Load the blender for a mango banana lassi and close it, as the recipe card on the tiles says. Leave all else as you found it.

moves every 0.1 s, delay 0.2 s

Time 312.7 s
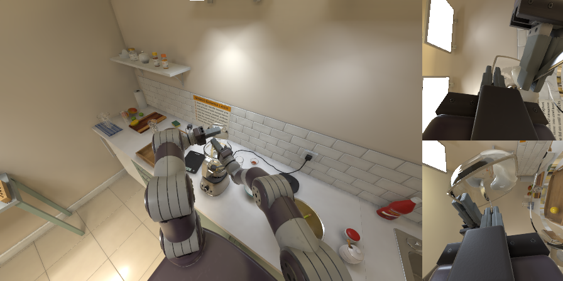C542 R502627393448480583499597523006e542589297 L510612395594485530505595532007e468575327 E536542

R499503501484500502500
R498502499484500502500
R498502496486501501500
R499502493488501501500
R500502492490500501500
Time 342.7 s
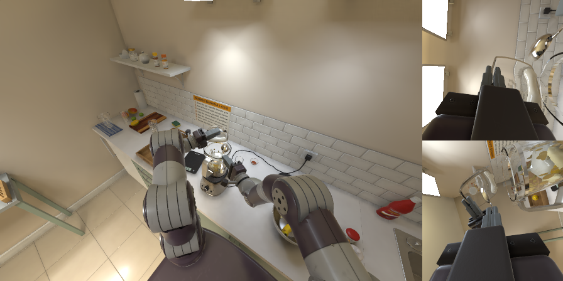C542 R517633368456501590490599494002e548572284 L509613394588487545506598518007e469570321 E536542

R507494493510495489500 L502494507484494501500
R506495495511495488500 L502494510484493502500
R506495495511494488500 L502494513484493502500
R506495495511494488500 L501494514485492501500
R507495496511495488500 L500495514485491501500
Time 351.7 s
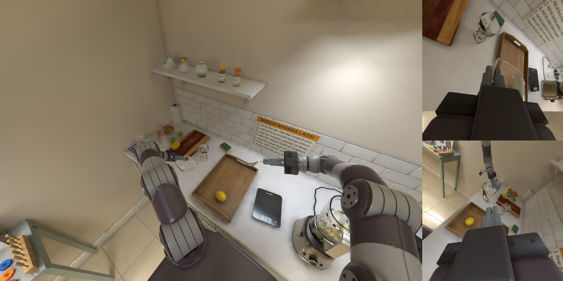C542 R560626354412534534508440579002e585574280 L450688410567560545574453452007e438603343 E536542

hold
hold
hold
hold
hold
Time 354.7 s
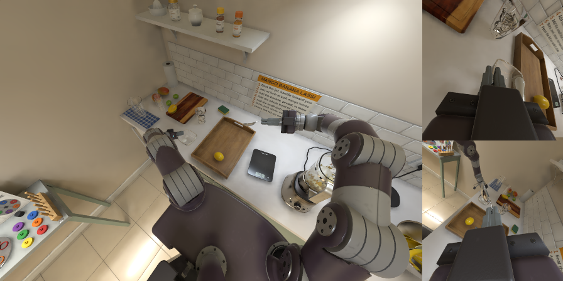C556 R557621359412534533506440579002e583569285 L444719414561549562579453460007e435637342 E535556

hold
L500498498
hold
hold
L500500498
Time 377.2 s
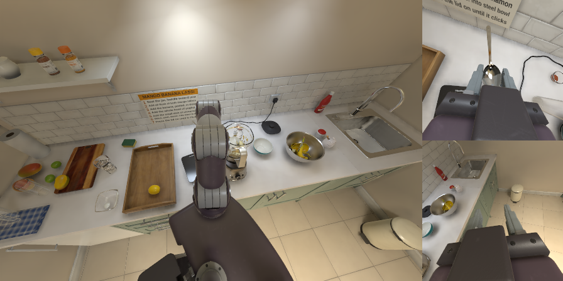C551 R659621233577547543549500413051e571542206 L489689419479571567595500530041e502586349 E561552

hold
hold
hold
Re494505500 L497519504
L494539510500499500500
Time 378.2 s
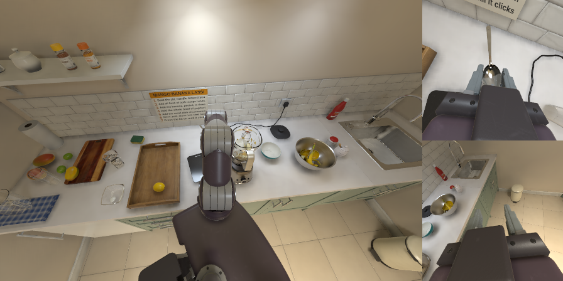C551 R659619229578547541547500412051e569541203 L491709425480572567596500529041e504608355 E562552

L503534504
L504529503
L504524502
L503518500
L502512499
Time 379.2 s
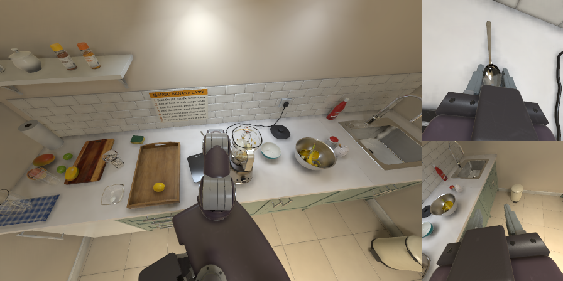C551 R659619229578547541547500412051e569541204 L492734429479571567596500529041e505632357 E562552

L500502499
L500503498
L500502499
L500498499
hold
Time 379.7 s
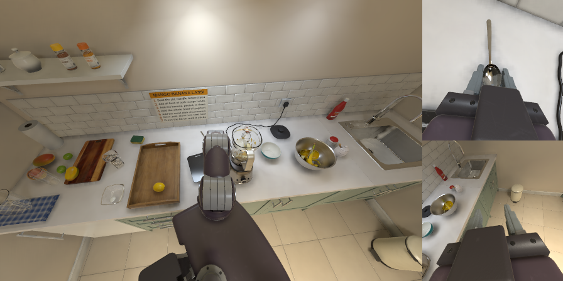C551 R659619229578547541547500412051e569541204 L492735429479571567596500529041e505633357 E562552

hold
L500499499500500500494
hold
hold
L500499499500500500522
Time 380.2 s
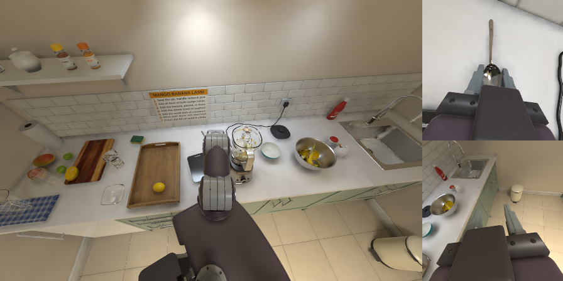C551 R659619229578547541547500412051e569541204 L492735429479571567596500529039e505633356 E562552

hold
hold
hold
hold
hold
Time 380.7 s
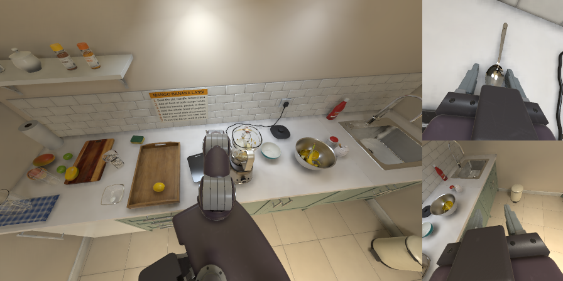C551 R659619229578547541547500412051e569541204 L492735429479571567596500529060e505633357 E562552

L499497498
L499488498
L499478498500499500504
L497471498500498500500
L494465500500496500508
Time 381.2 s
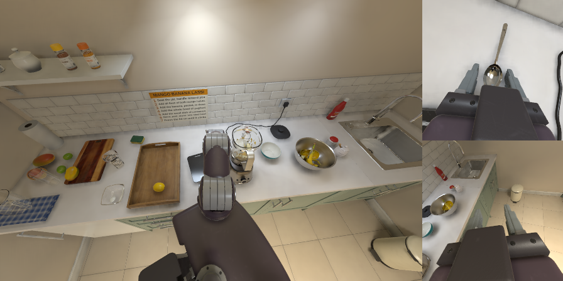C551 R659619229578547541547500412051e569541204 L492733429479571567596500529060e505630357 E562552

L488459504501493500500
L482455508501490500506
L477454514500487500500
L474455518500485500506
L473456519500484500500
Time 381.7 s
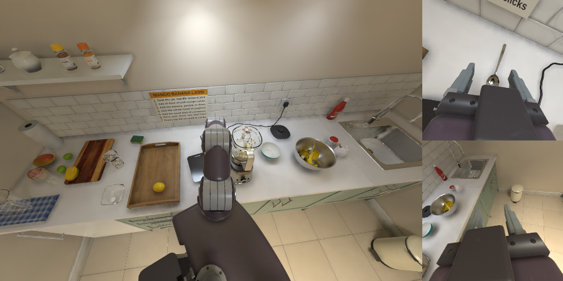C551 R659619229578547541547500412051e569541204 L486711432471570565591500541078e503608360 E562552

L472455520501484500506
L472455520501484501500
L475460517500486501500
L486476509500492500500
L496491502
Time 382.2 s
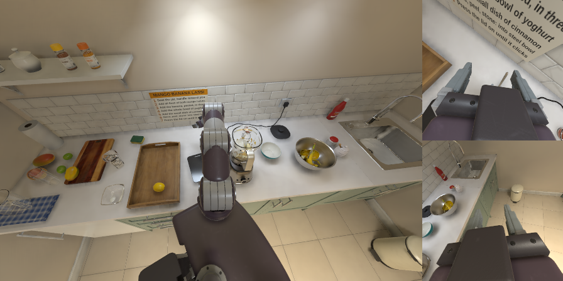C551 R659619229578547541547500412051e569541204 L471687443453570554575500566090e501596364 E562552

hold
hold
hold
hold
hold
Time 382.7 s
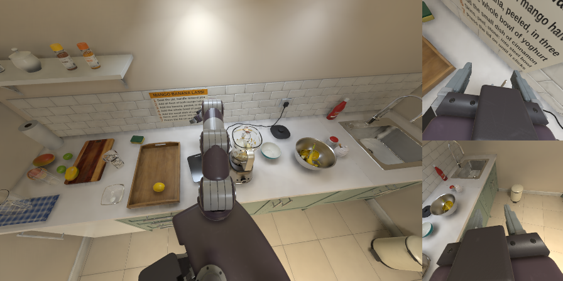C551 R659619229578547541547500412051e569541204 L469683445451570552573500569090e501595364 E562552

L500499498
hold
hold
hold
B502499500
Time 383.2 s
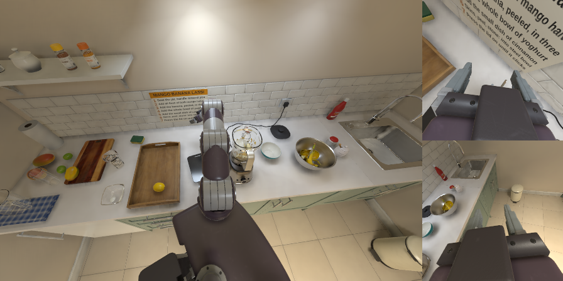C551 R659619229578547541547500412051e569541204 L469684445451570552573500569090e501595364 E562552

B508497500
B516494500
B524490500
B531487500
B539485501
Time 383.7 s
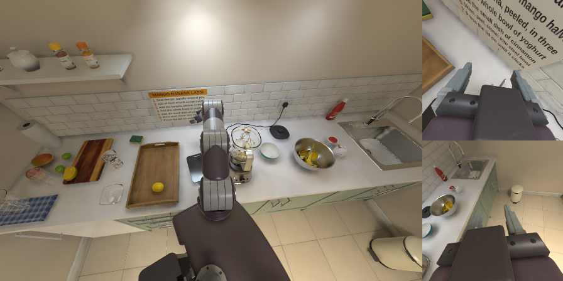C551 R660619229578546541547500412051e573541204 L470683445451570552573499569090e505595364 E562552

B545482501
B550480500
B555478500
L500499499 B559477501
B561476501
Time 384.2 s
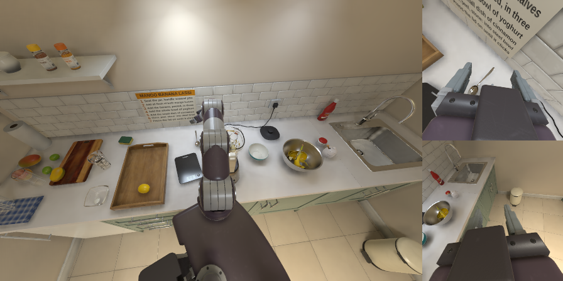C551 R660619229578547541547500412051e570541204 L469683445451570552573500569090e501595364 E562552

B563474501
B564474501
B564475500
B564475500
B561475501
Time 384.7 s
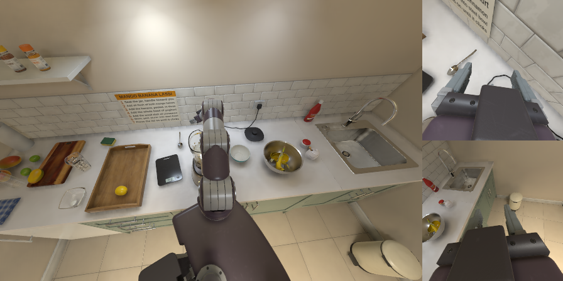C551 R659619229578547541547500412051e569541203 L469683445451570552573500569090e501595364 E562552

B558477501
B554479500
B548480500
B542482501
B537485501
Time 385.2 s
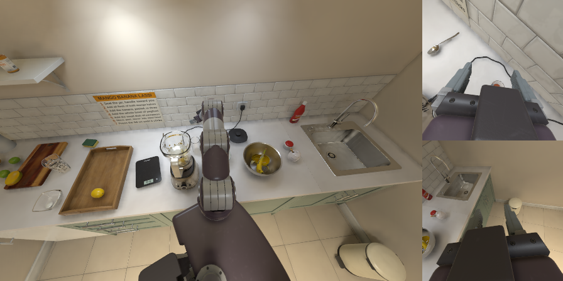C551 R659620229578547541547500412051e568541203 L468683445451570552573500569090e500595364 E562552

B529489500
B521492500
B514495500
hold
hold
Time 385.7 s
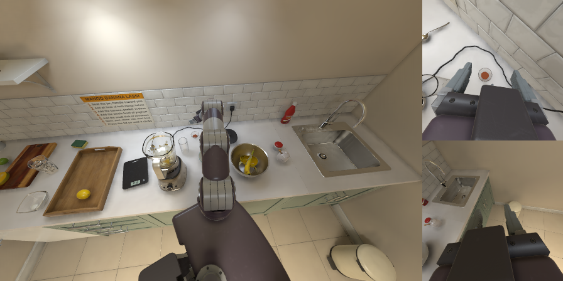C551 R659620229578547541547500412051e567541203 L467683445451570552573500569090e499595364 E562552

hold
hold
hold
hold
hold
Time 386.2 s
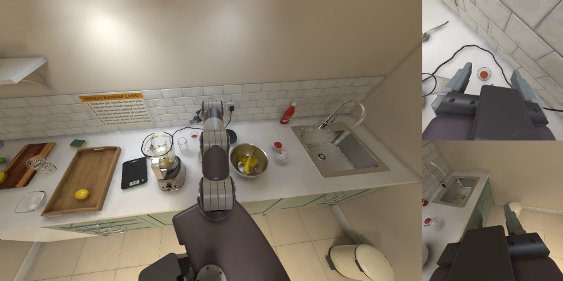C551 R660619229578546541547500412051e570541204 L469684445451570552573499569090e502595364 E562552

hold
hold
hold
R500503498e500504500 L500502498e500504500
R500511498e500511500 L500510498e500512500
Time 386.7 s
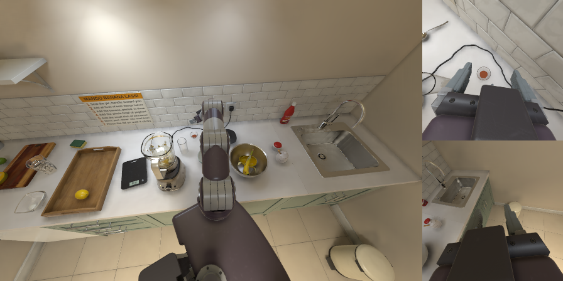C551 R659619229578547541547500412051e569541204 L469684445451570552573500569090e501595364 E562552

R500519498e500518500 L500518499e500519500
R500524499e502522500 L500523499e500524501
R500525499e503523500 L500525499e500525501
R500523498e501522500 L500522499e500523500
R500521498e499522500 L500519498e500521500
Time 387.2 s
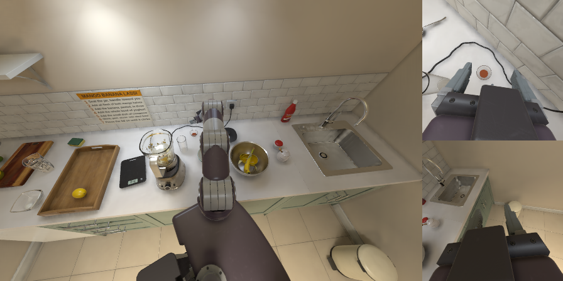C551 R659620229578547541547500412051e570541204 L469685445451570552573500569090e501596364 E562552

R499520498e499522500 L500519498e500521500
R499518498e497520500 L499517498e500519499
R499511498e496515500 L499510498e500513499
hold
L500499499
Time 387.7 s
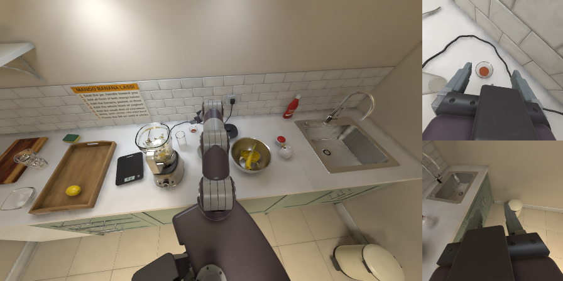C551 R660620229578547541547500412051e570541204 L469685445451570552573500569090e501596364 E562552

hold
hold
hold
R500500499 L495513500
L491528502
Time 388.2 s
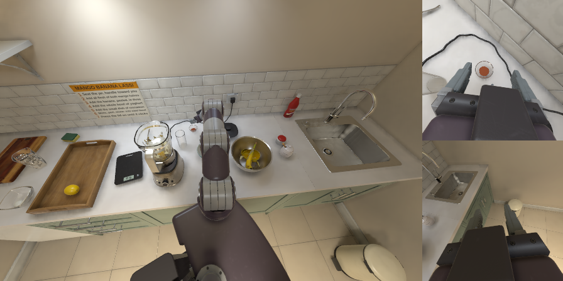C551 R659619229578547541547500412051e569541204 L469684445451570552573500569090e501596364 E562552

L490533503
L491531502
L495518500
L498505499501500501500
hold
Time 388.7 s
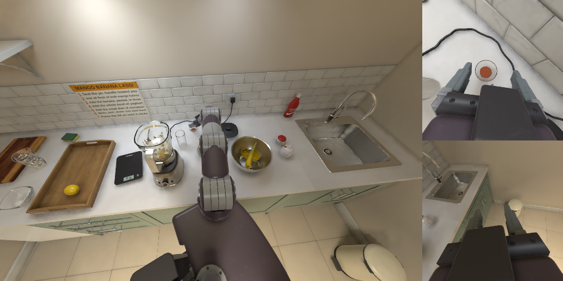C551 R659619229578547541547500412051e569541203 L465697446451570552572500569090e499609366 E562552

hold
hold
hold
hold
hold
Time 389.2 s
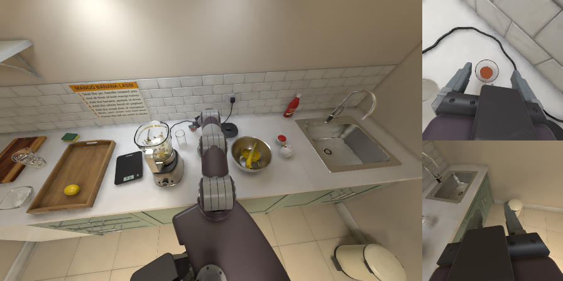C551 R659620229578547541547500412051e569541204 L464699446450569552572500569090e498611366 E562552

hold
L494509499
L488518500
L489519500
L494515500
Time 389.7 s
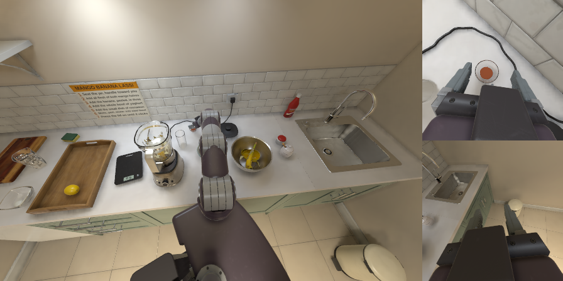C551 R659620229578547541547500412051e569541204 L463700447450569552572500569090e498613366 E562552

L498513499
L499511499
L499510500
L499510500
L500506499
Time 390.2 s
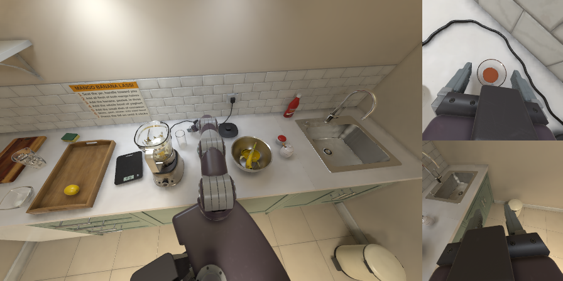C551 R660620229578547541547500412051e569541204 L460709447450569552572500569090e496623365 E562552

hold
hold
L500498499500500500484
hold
hold
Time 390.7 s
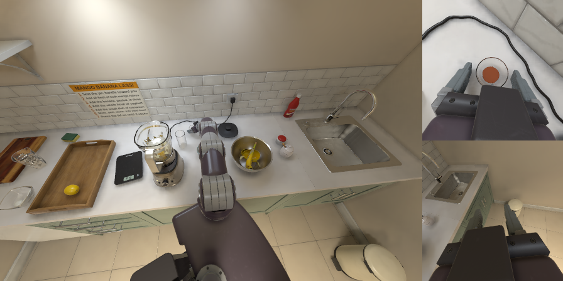C551 R660620229578547541547500412051e569541204 L460713447450569552572500569090e496627365 E562552

L499499498
hold
hold
hold
hold
